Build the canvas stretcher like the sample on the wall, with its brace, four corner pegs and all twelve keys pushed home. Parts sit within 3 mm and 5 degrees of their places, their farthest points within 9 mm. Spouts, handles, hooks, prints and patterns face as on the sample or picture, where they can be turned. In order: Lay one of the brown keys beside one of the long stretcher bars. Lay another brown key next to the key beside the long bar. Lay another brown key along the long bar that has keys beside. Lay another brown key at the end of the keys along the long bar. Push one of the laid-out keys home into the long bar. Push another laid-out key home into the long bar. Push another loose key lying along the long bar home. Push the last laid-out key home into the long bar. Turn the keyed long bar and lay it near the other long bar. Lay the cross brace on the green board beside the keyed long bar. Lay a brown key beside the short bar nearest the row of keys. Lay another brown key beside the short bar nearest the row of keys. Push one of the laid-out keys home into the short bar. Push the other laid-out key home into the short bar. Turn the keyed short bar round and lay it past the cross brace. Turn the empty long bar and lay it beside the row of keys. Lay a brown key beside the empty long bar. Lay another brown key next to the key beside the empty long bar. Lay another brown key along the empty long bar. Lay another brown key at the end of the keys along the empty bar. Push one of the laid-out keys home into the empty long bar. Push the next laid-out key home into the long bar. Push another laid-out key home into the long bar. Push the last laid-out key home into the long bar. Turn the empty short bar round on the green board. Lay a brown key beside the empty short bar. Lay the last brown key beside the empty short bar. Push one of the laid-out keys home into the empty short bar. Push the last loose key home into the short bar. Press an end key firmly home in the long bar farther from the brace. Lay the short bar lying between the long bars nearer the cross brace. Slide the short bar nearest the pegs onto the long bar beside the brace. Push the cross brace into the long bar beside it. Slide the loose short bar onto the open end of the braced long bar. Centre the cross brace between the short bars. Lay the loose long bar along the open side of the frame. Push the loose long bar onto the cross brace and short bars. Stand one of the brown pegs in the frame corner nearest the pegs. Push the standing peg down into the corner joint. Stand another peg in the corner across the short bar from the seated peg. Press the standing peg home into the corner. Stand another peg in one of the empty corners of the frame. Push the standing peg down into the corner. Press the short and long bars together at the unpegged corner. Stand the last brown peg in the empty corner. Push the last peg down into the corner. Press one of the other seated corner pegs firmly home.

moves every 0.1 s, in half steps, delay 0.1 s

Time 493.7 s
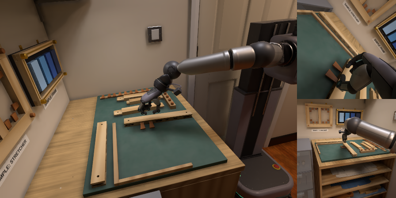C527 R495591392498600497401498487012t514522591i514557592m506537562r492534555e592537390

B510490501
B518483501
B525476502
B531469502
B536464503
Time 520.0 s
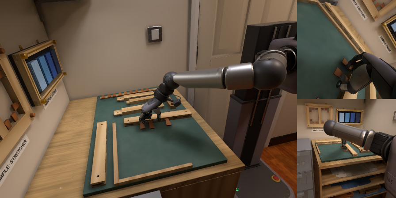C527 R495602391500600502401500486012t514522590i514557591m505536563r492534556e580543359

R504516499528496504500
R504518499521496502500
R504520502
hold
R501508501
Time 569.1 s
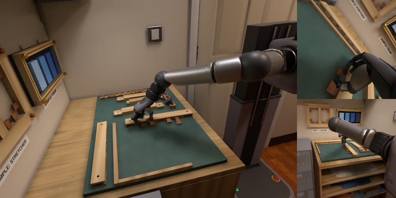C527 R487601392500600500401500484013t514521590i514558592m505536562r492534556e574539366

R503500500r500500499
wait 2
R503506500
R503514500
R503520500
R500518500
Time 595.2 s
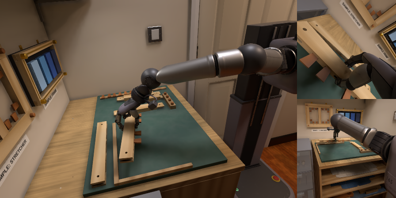C527 R474591371500600500401500489034t513515604i520562606m505562605r492536547e570534372

R487534482500484500500
R493546490
R499550496
R501548499
R501536501
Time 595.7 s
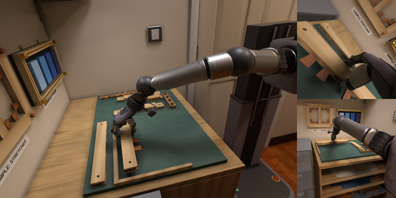C527 R471599368500600500402500479034t512515604i520562606m505562605r492536547e566538375

R503520500
hold
R504500502
hold
hold
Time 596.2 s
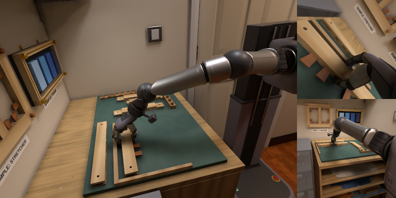C527 R471603368500600500402500479034t512515604i520562606m505562605r492536547e566539375

R503498497
R505498493
R505498490
R505498490t501513497i500493498m500493498r500501500
Rt500504500i500498500m500498500r500501500
Rt500499500i500501500m500501500r500499500
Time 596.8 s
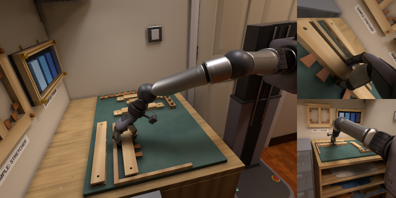C527 R472603367500600500402500479035t512514604i520562606m505562605r492536547e566539375

Rt500498500i500502500m500502500r500499500
Rt500497500i500503500m500503500
Rt500497500i500504500m500504500
R503498500t500495500i500507500m500506500r500499504
Rt500497500i500505500r500499505
Rm500505500r500500506
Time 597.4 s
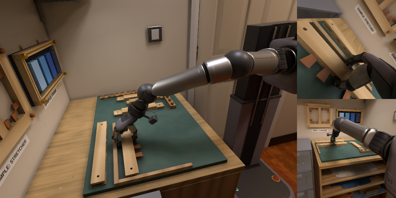C527 R472603367500600500402500479046t512509605i520569606m505567605r492535549e566539375

Rr500499505
R500500500499500501500m500504500
R501496499498500507500m500505500e506500492
R503494500496500514500r500500501
R503490500496500525500m500505500
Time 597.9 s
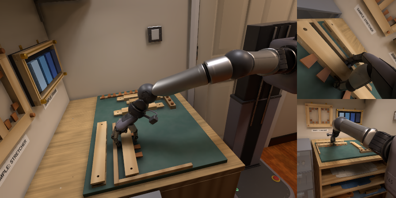C527 R472603367498600499402498479049t512508605i520570606m505569605r492533555e567538374

R504490502494500529500m500504500
R500490500494502527500
R494494497498502518500m500499500
R485496492m500497500
R478498490
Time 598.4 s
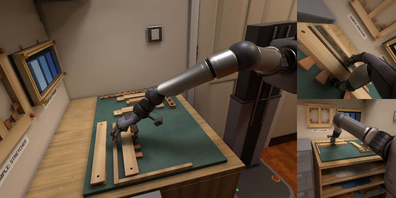C527 R471601366482598496404481480051t512508605i520570606m505573605r492534555e569533374

R478498490t501501500
R483498493
R490498495t501502500
hold
hold
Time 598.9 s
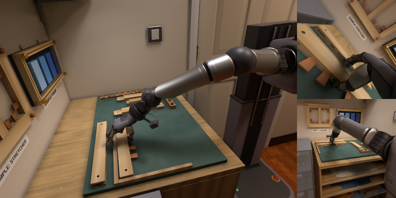C527 R467601364481598496404480480050t513508605i520570606m505570605r492534555e567537374

hold
hold
R507494502
R511488503
R512470508t500502500
R512456516500502500500t500501500
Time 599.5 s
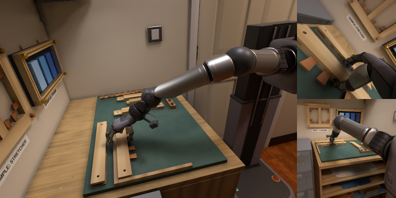C527 R467601364481598496404480480049t513509605i520570606m505570605r492534555e567536374

R515454540499520499500
R519464572496540496500t500504500i500497500m500496500
R526478600495556494500i500496500m500495500
R529488619495566494500
R533494629496570493500t500503500i500499500m500499500
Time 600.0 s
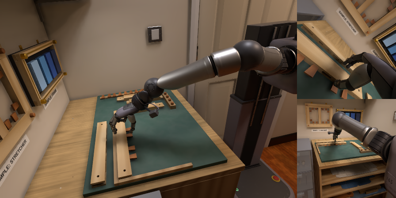C527 R470594377483598498402483502042t513512605i520567606m505567605r492534555e572532370

R534496633496572493500t500509499i500497499m500496499r500500499
R533496635495572491500t500503500m500498500r500501500e496544487
R533496635495572491500t500498500i500499500m500500501r500500501e487546498
R533496635495572491500r500500501e478546509
R533496638495572491500m500501500e472544520
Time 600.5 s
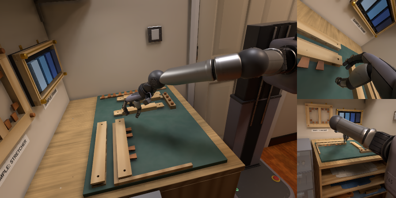C527 R476593401488599501411489545035t513517604i520564605m505564605r492534555e573538368

R533496635496572493500
R533498635496572493500
R533498635496572493500
R532498633495572491500
R529498622495568491500
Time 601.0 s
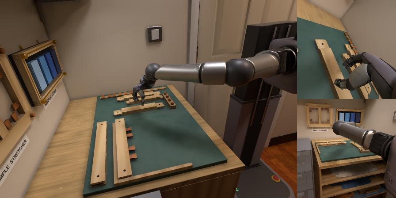C527 R483593431495600502448496585039t513514604i520565606m505565605r492534556e564546376

R526498606496562493500
R520510576496544496500
R515518549499524499500
R510518523
hold
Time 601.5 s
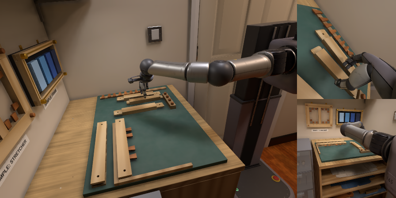C527 R487595449500600500479500598039t513514604i520565606m505565605r492534556e558549386

R504504502
hold
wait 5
R503498497
hold
hold
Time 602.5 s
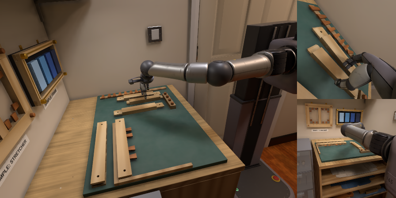C527 R488596449500600500479500598039t513514604i520565606m505565605r492534556e558549386

hold
R501510501
R501524501
R501534501
R501534501t500504500i500495500m500496500
R501524501t500505500m500495500
